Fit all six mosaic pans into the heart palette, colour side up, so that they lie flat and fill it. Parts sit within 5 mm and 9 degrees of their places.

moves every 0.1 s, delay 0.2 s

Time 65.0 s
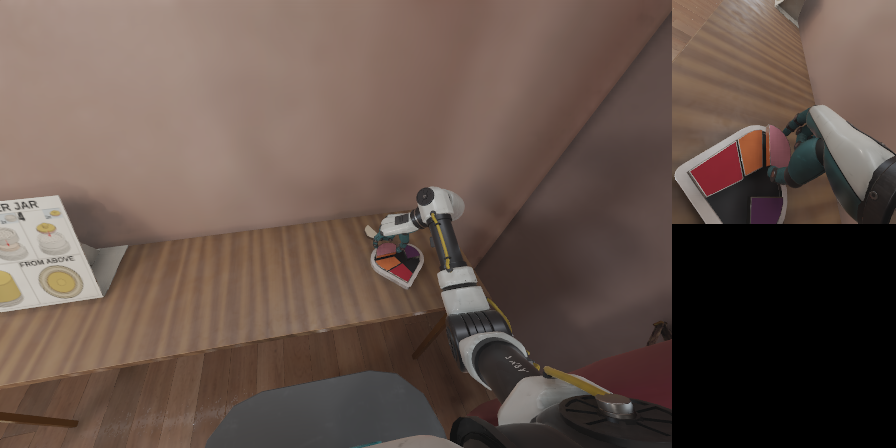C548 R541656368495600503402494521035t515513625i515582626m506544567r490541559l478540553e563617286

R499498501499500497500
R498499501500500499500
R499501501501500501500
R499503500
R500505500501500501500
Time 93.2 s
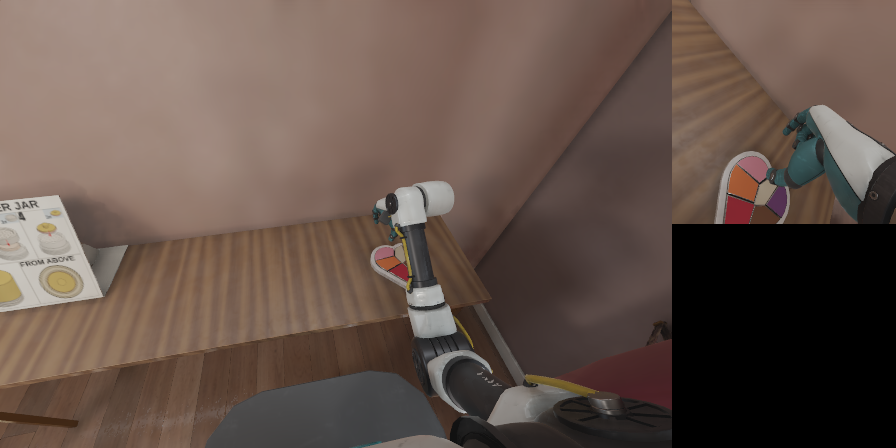C548 R536637371500600500454500589038t515510625i515583625m506544574r490540566l479539560e547624279

hold
hold
hold
hold
hold
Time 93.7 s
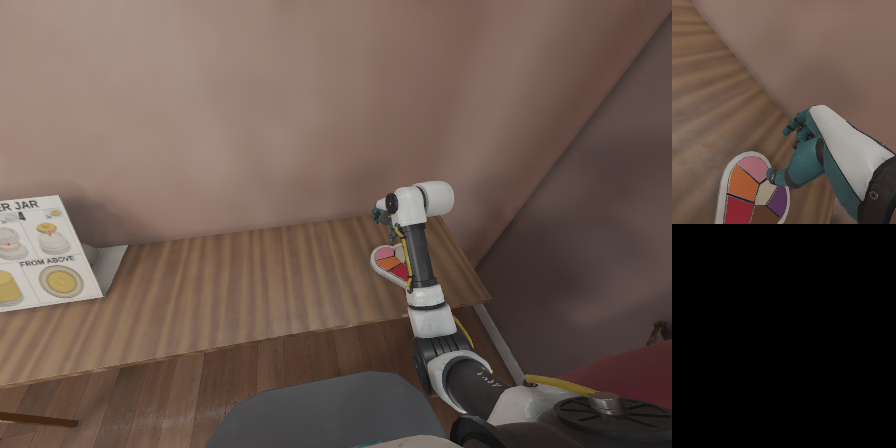C548 R536637371500600500454500589038t515510625i515583625m506544574r490540566l479539560e548624280

done
